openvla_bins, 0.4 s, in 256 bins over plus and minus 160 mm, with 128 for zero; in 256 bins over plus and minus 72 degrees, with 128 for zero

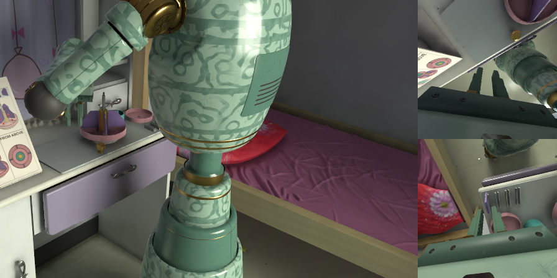R -156 -140 1774, -10 89 44, -58 30 -76, 20. L -405 -53 1386, -10 90 43, 98 2 18, 22. Base. Camera 752, 11 -90 -43

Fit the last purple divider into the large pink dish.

126 142 134 128 128 128 46 128 128 128 128 128 128 51 128 128 128
